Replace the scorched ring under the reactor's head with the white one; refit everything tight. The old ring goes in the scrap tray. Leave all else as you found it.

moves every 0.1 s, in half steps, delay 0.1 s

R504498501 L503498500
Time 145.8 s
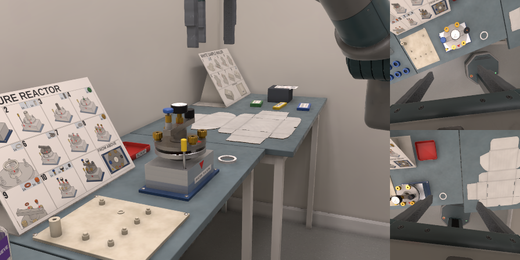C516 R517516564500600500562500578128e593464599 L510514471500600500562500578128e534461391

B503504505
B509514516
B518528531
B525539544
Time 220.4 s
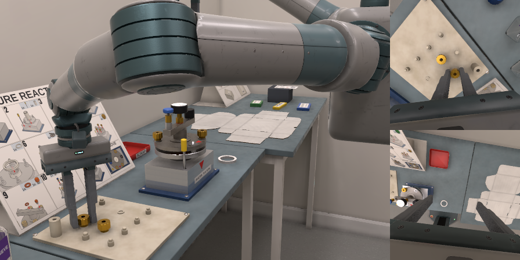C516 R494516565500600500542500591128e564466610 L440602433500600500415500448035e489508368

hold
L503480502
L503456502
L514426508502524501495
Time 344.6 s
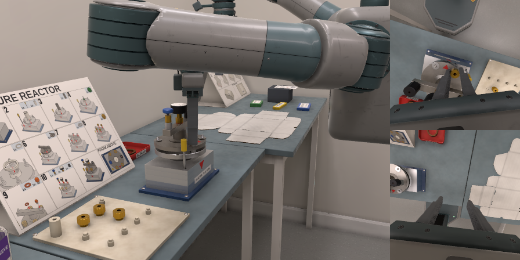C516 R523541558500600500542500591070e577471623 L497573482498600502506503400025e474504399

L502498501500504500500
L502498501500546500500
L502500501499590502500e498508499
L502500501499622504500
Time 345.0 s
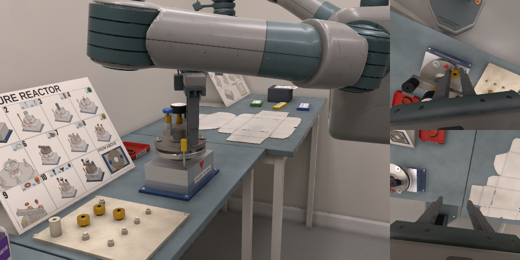C516 R523541558500600500542500591070e577471623 L497573482498600502506502400025e474504399

L503500500499634504500
L503498500499638504500e500512500
L503498500497640505500
L503498500497640505500e498508503
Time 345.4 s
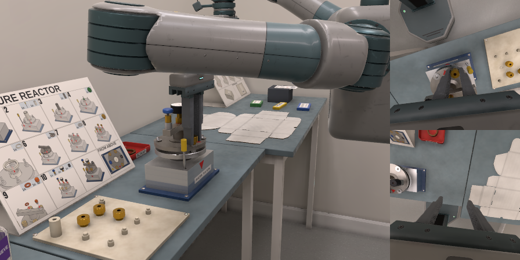C516 R523541558500600500542500591070e577471623 L497573482498600503437501423025e474506399

L503500500497640505500
L502500501497640505500e498506503
L502500501498640506500
L502500501498640506500
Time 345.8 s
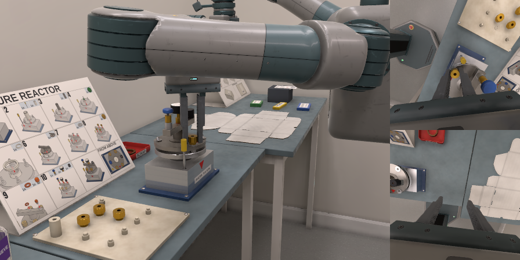C516 R523541558500600500542500591070e577471623 L498573482499600503400499494024e473508399

L502500501498640506500
L502500501498640506500e498508503
L502500501500640507500
L502500501500640507500
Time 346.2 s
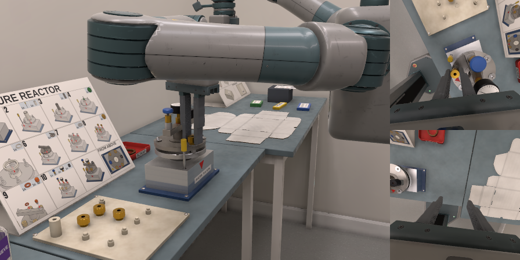C516 R523541558500600500542500591070e577471623 L498573482499600502428498570024e473509399

L502500501500640507500e499512502
L502498501499640504500
L502498501499640504500
L502498501498640503500e498510499
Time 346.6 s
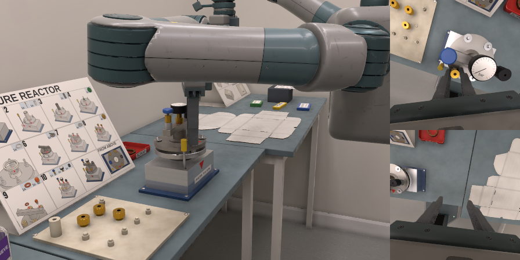C516 R523541558500600500542500591070e577471623 L498573482498600502493498600024e473511400

L502498501498640506500
L502498501498640506500
L502498501498640506500e499508502
L502498501497636505500
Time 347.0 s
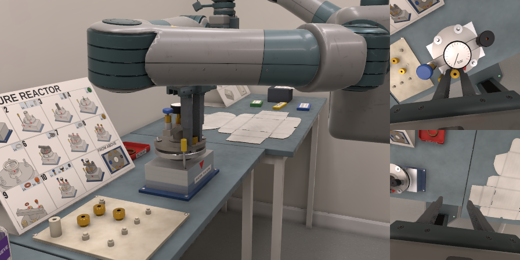C516 R523541558500600500542500591070e577471623 L498573482498600503575499566024e473513399

L503498500498602503500
hold
hold
L501498498499508502500
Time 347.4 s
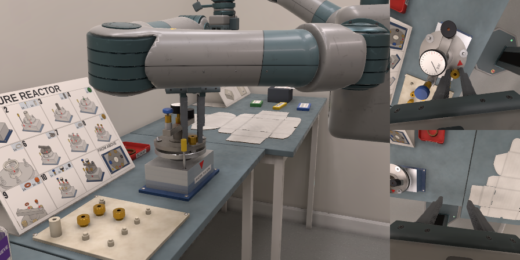C516 R523541558500600500542500591070e577470623 L497573482499600503599501511024e473514399

hold
hold
L501498498499504502510
L501498498499504502505
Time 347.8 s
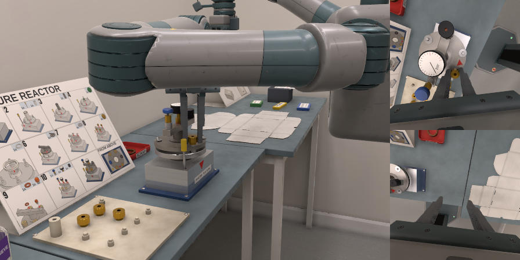C516 R523541558500600500542500591070e577470623 L497573482499600503600501508024e473514399

hold
L503500500
L503486500500498500500
L503460500500494500500
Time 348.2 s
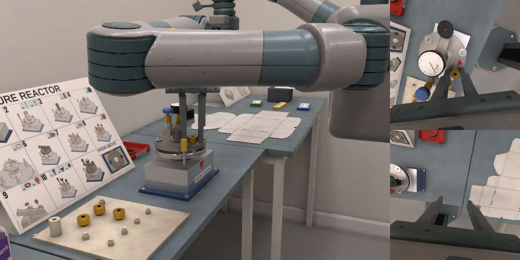C516 R523541558500600500542500591070e577470623 L497573482498600503600502507029e473514400

L496436485500470500500e507458483
L484430454501426498500e522456445
L472442416502386497500e542464400
L461466386502364497500e558486372
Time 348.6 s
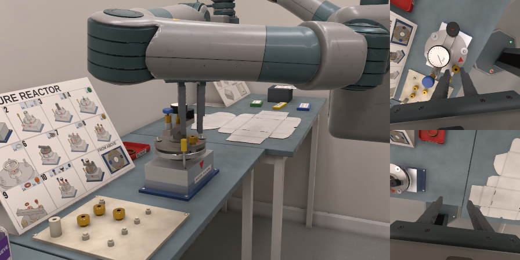C516 R523541558500600500542500591070e577471623 L496565479498600502597501523029e474508397

L447490378501356496500e564502369
L430514388501354496500e563520381
L410530406501354496500e556526405
L397544424500356497500e541528436
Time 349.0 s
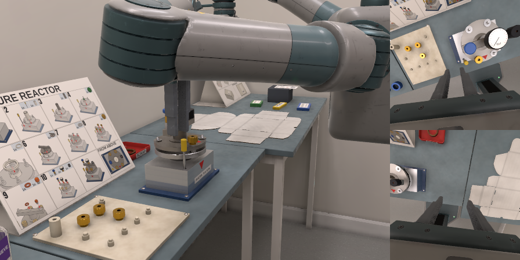C516 R523540558500600500542500591070e578471623 L488562460499600503549498587029e485507375

L389550435500356497508e530526455
L385554440500356497500
L384554442498354499500
L383554443498354499500
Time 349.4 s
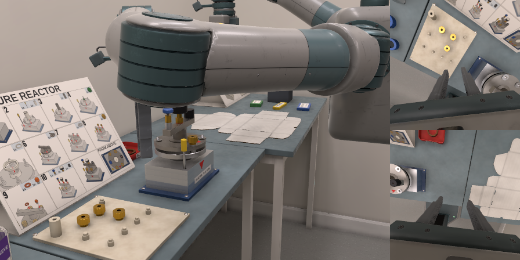C516 R523541558500600500542500591070e577471623 L469570448500600502465498594037e491512365

L382556445497354500500
L384560446497356500500e493520507
L402566455499356502500e491520513
L432574468499356502500e489520512
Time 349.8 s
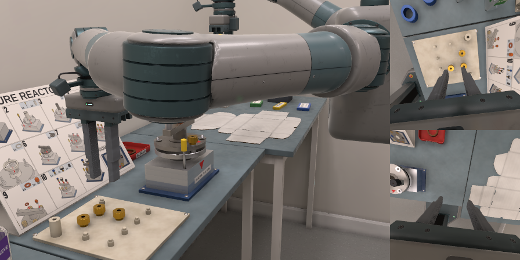C516 R523541558500600500542500591070e577471623 L449580437501600501406501534037e492516364

L463574483499370502500e490520510
L485562497499402502500e491518513
L497542500499440502500e494516508
L502522501499472502500
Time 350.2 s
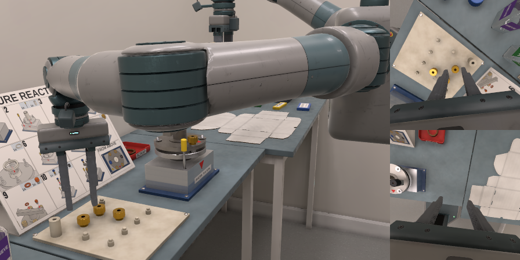C516 R523541558500600500542500591070e578471623 L440593433501600501409501459037e491519365

L502508501
hold
hold
hold
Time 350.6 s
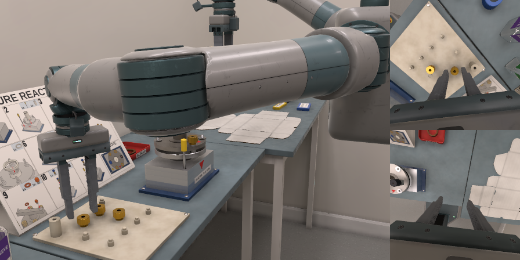C516 R523541558500600500542500591070e578471623 L440596433500600500415500448037e491520365

hold
hold
L503496502
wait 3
L503510502
L503520502
L503526502
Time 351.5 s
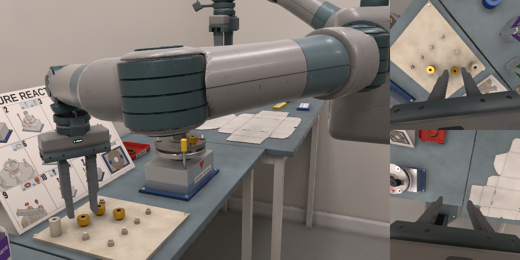C516 R523541558500600500542500591070e577471623 L440596433500600500414500448037e491520365

L502524501
L502518501
L502512501
L502506501
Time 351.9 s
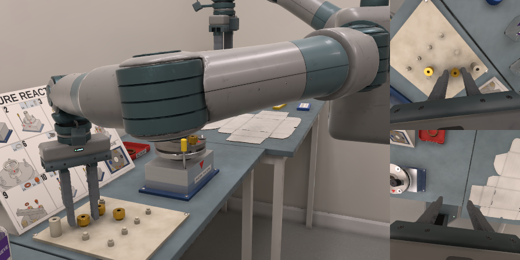C516 R523541558500600500542500591070e577471623 L440601433500600500414500448037e490522366

hold
hold
L503498500500498500462
hold
